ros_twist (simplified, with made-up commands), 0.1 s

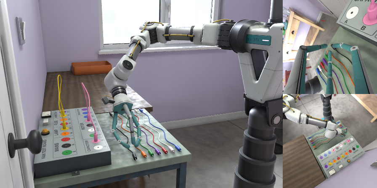R 541 -47 49, -1 77 -64, 1 -64 -77, 21, tips 0 -17 199, 15 9 200, -15 8 199. Base. Camera 767 720 474, -31 -91 -29, -95 32 -1

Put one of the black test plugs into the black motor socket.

twist: {linear: {x: 0.000, y: 0.000, z: 0.000}, angular: {x: 0.00, y: 0.00, z: 0.00}}
gripper: {position: 0.021}
thumb: {thumb_x: 0.000, thumb_y: 0.000, thumb_z: 0.000}
index: {index_x: 0.000, index_y: 0.000, index_z: 0.000}
middle: {middle_x: 0.000, middle_y: 0.000, middle_z: 0.000}
cmd_vel: {linear: {x: 0.000, y: 0.000}, angular: {z: 0.00}}
